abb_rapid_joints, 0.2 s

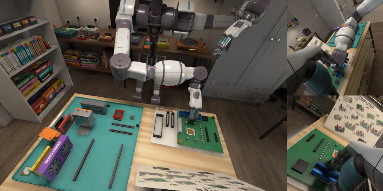R joints 93 -5 -94 96 33 -99 102, 564 317 61, 0 0 -100, 100 -5 0, 38, tips 21 29 153, 34 87 154, 9 87 154. L joints 121 119 -71 139 119 -74 -17, 331 429 385, 0 0 -100, -77 64 0, 119, tips 21 12 152, 34 -127 155, 9 -129 155. Torso joints 477. Base. Camera 1156 66 694, -74 -7 -67, -15 99 7
T_ROB_R: MoveAbsJ [92.6,-4.7,-93.7,96.3,33.3,-99.0,101.7], vmax, fine, tool0;
T_ROB_R: g_MoveTo 38.1;
T_ROB_R: Set_thumb [21.3,28.7,153.2];
T_ROB_R: Set_index [33.8,87.1,154.4];
T_ROB_R: Set_middle [8.7,87.5,154.2];
T_ROB_L: MoveAbsJ [120.8,118.6,-70.5,138.8,118.7,-74.0,-16.9], vmax, fine, tool0;
T_ROB_L: g_MoveTo 119.0;
T_ROB_L: Set_thumb [21.0,12.1,152.3];
T_ROB_L: Set_index [33.8,-126.7,154.7];
T_ROB_L: Set_middle [8.6,-128.5,154.6];
Set_torso [477.2];
Set_base [0.0,0.0,0.0];

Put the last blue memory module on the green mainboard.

T_ROB_R: MoveAbsJ [92.6,-4.6,-93.7,96.3,33.3,-98.9,101.7], vmax, fine, tool0;
T_ROB_R: g_MoveTo 38.0;
T_ROB_R: Set_thumb [21.2,28.9,153.2];
T_ROB_R: Set_index [33.8,87.2,154.4];
T_ROB_R: Set_middle [8.7,87.3,154.1];
T_ROB_L: Set_thumb [22.0,12.5,152.8];
T_ROB_L: Set_index [33.9,-128.3,154.8];
T_ROB_L: Set_middle [8.6,-129.1,154.6];
